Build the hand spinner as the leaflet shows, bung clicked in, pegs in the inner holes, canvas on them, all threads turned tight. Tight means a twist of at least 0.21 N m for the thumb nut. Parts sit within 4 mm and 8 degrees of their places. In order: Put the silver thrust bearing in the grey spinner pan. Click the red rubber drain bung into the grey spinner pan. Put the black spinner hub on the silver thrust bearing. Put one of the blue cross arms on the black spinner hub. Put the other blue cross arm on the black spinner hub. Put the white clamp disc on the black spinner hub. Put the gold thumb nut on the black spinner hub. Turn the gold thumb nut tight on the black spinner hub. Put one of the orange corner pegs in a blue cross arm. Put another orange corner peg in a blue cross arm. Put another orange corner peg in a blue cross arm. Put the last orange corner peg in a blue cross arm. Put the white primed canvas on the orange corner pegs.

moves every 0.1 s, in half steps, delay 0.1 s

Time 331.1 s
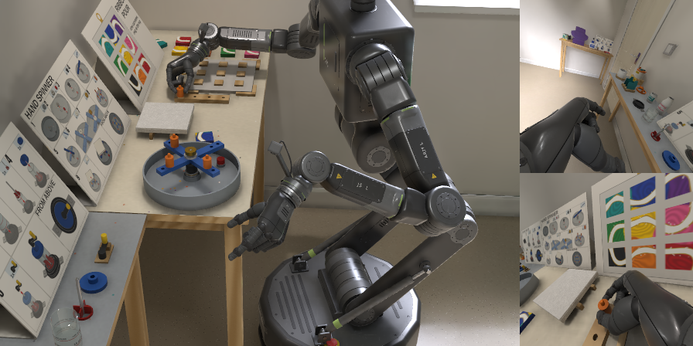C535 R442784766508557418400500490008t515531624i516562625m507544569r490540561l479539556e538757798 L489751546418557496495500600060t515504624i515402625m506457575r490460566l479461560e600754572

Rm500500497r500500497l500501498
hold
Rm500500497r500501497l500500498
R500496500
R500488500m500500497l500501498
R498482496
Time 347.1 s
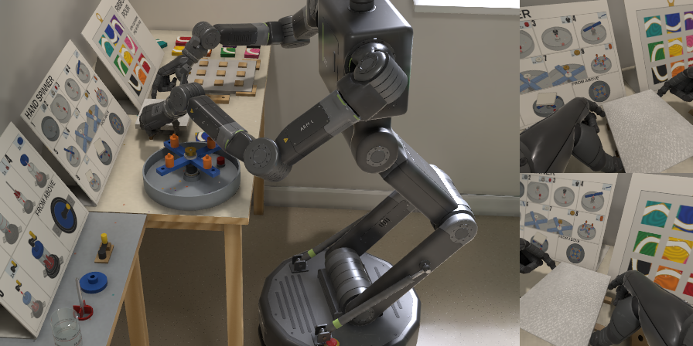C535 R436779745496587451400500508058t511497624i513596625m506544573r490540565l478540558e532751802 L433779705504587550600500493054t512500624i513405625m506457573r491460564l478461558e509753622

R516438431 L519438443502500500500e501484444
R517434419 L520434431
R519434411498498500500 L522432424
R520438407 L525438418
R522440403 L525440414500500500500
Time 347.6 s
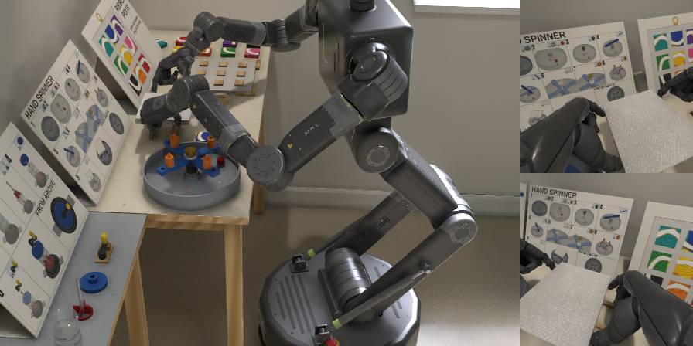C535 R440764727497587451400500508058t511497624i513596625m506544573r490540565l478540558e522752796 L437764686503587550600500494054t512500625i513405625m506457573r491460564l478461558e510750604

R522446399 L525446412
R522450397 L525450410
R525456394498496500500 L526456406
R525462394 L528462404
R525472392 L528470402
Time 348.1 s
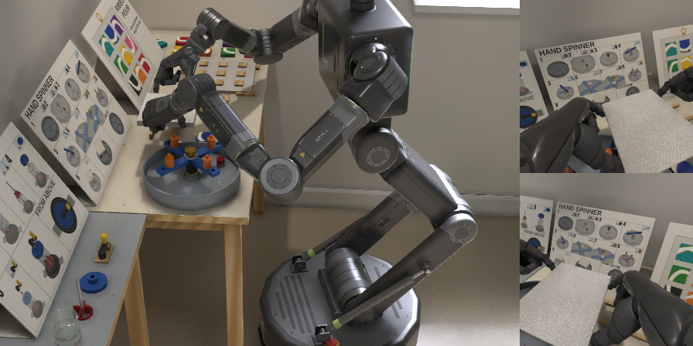C535 R445753703497587450400501507058t511497624i513596625m506544573r490540565l478540558e507756780 L442753663502587549600500495054t512500625i513405625m506457573r491460564l478461558e517746587

R525480394500498502500 L528480404502500500500e548484430
R522490399 L525492412
R521498413 L522500426
R515506433498498500500 L518506445
R512512453 L515512463
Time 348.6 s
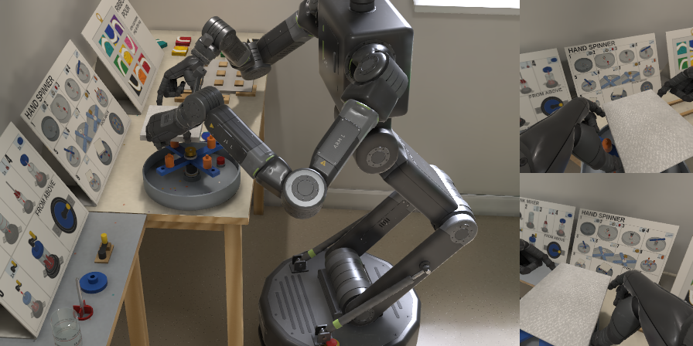C535 R449751683497587451400500506058t511497624i513596625m506544573r490540565l478540558e499758765 L447751643502587550600500496054t512500625i513405625m506457573r491460564l478461558e527743575

R508512471 L510510481
R505508484 L506506495
R503504492 L504502504
hold
hold
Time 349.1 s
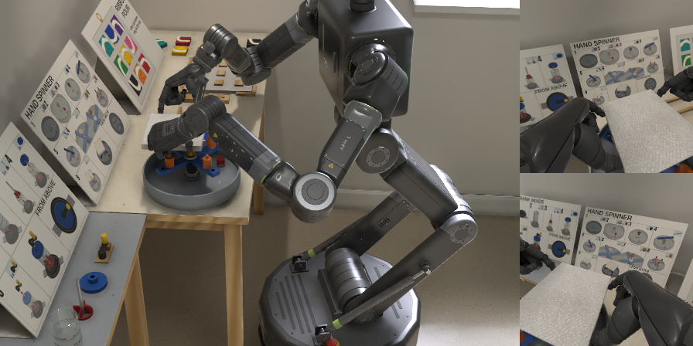C535 R450754678497587450400500506058t511497624i513596625m506544573r490540565l478540558e499760760 L448754638502587550600500496054t512500625i513405625m506457573r491460564l478461558e532743571

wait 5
R506498495 L507498507
R513498493 L512498503
R521498488 L520498500
R527498484 L529498494
R536500479 L537500491
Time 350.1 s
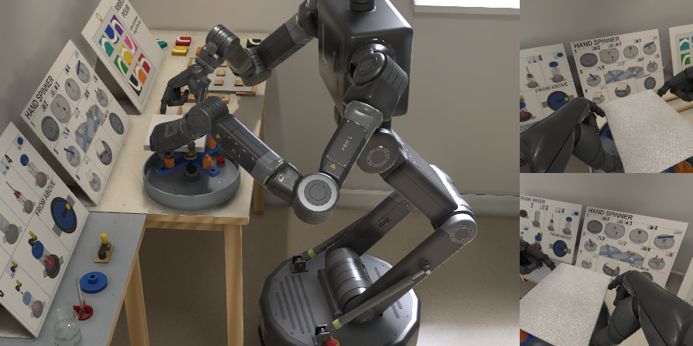C535 R452754677497587450400500506058t511497624i513596625m506544573r490540565l478540558e499760760 L450754637502587550600500496054t512500625i513405625m506457573r491460564l478461558e533744570

R540504477500500500500 L539502489
R536508481 L535506491
R527512484 L527512494500504500500
R517512489 L516512501
R508510495 L510510505
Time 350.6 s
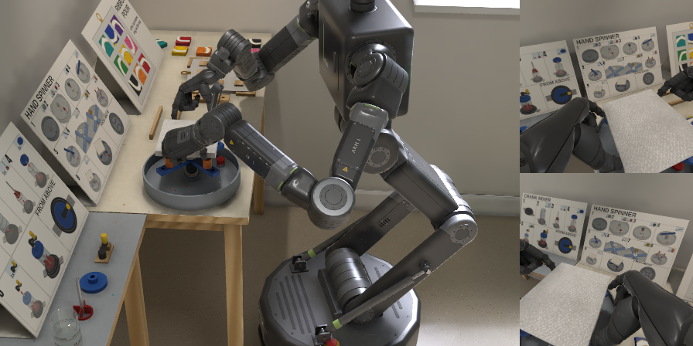C535 R460756673497587451400500507058t511497624i513596625m506544573r490540565l478540558e501763757 L457757633502587549600500495054t512500625i513405625m506457573r491460564l478461558e541743566

R504508496 L505506508502502500500
R502508498 L503506508
R502508496 L503506508
R502508496 L503506508
R502506498 L503506508
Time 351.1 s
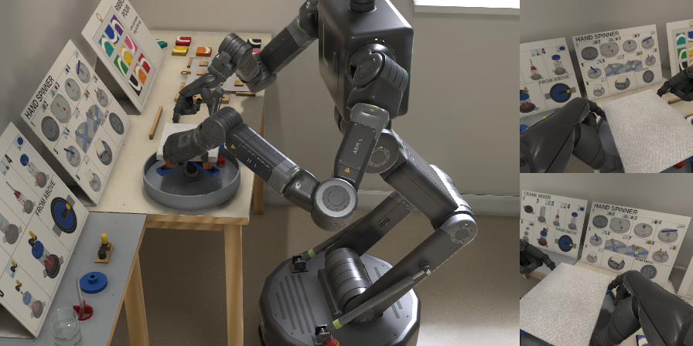C535 R460758673497587451400500507058t511497624i512596625m506544573r490540565l478540558e502764757 L458759633502587550600500495054t512500625i513405625m506457573r491460564l478461558e542744566

R502506498 L503506508
hold
hold
hold
R502502496 L503500508
R502504498 L503502508
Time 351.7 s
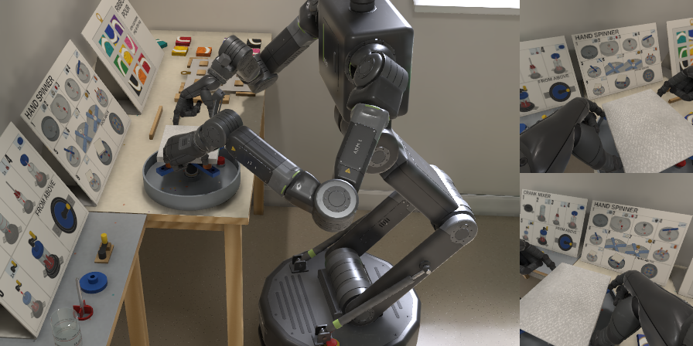C535 R460760673497587451400500506058t511497624i512596625m506544573r490540565l478540558e503765758 L458760633502587550600500495054t512500625i513405625m506457573r491460564l478461558e543745566

R502504498 L503502508
R502502498 L503502508
R502502500 L502500504
R502500504 L502500500
R503498508 L502498496
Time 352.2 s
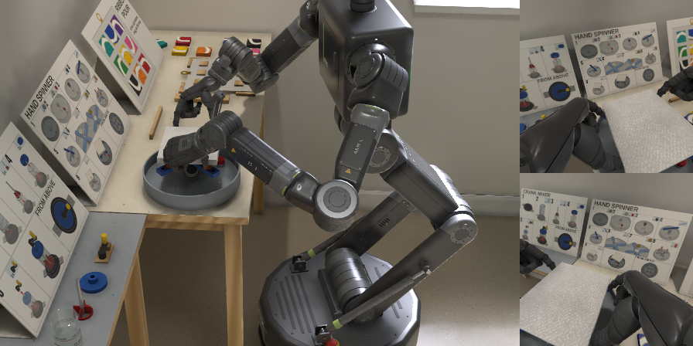C535 R460761674497587451400500506058t512497624i513596625m506544573r490540565l478540558e504765758 L458761633503587550600500494054t513500625i514405625m506457573r491460564l478461558e543745566

R503498512498500500500 L503498492t502499500
R503496518496500500500i501500500e506496523 L501494486502500500500t501501500i501500500
R502490524494500502500t501498500i501502500m500500501r500500501l501499501 L500490478506500500500t500504500i500496500m500500501r500500501l501500501
R503474536490500501500t500497500i500504500m500500502l500500501 L499474468510500499500t500506499i499494499r500500502
R504456545484500501500t500497500r500500501l500500501 L499456460516500499500m500500501l500500501
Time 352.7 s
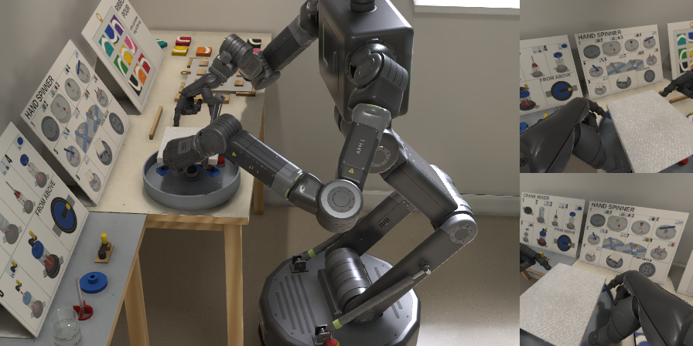C535 R460759677497585448400500506059t515497624i515597626m506544573r490540565l479539559e505765762 L458760629503585552600500494057t515502625i515404626m506457573r491460565l479461559e545744564

R504436548480500500500l500500501 L498434456520500500500i500498500
R504428545478500502500 L499426458522500498500
R503436536480500502500 L499434466518500497500
R502452526486500501500 L500452478514500499500
R501470514492500499500 L499470488
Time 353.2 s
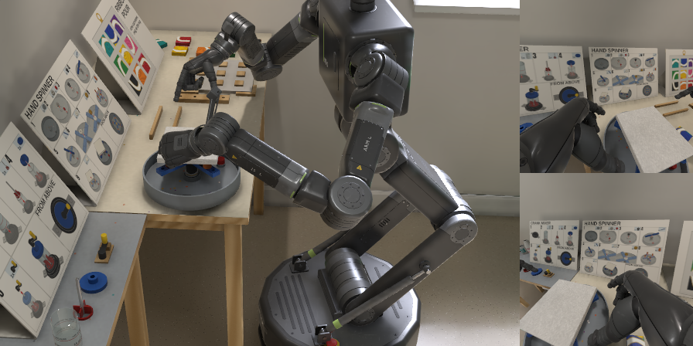C535 R461745687496576435400500506063t515494624i515599626m506544574r490540566l478539560e508762772 L457745620504576565600500494062t515505624i515401626m506457574r491460566l478461559e547739560

R502484506496500500500 L500484494504500500500
hold
hold
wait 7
R500498504 L500498504
L500498506
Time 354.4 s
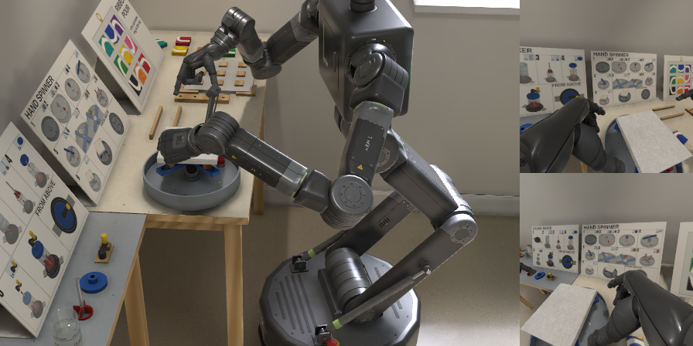C535 R461742688496574433400500506063t515494624i515599626m506544574r490540566l478539560e508761773 L457742618504574567600500494062t515505624i515401626m506457574r491460566l478461559e547738560

R500500504
hold
hold
R502498502
hold
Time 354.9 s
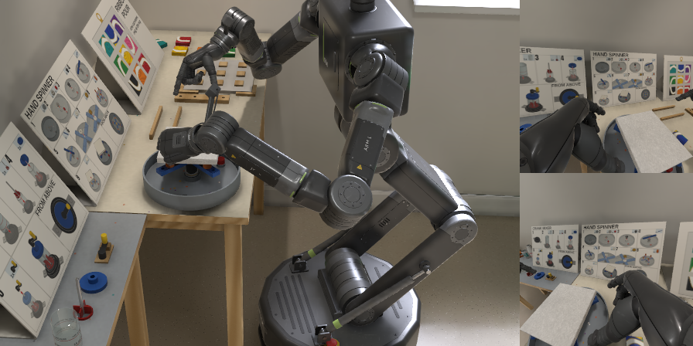C535 R461742688496574433400500506063t515494624i515599626m506544574r490540566l478539560e508761773 L457742619504574567600500494062t515505624i515401626m506457574r491460566l478461559e547738560

hold
hold
hold
hold
hold
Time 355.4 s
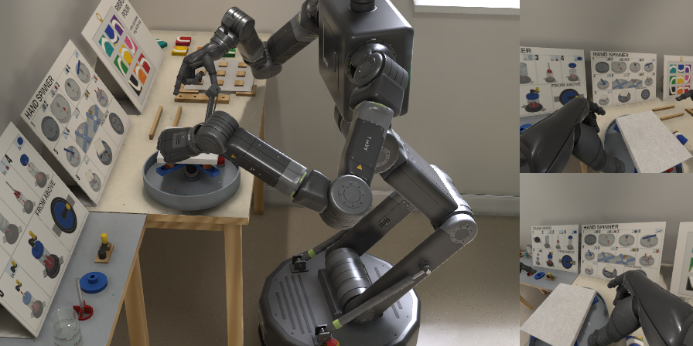C535 R461742688496574433400500506063t515494624i515599626m506544574r490540566l478539560e508761773 L457742619504574567600500494062t515505624i515401626m506457574r491460566l478461559e547738560

done
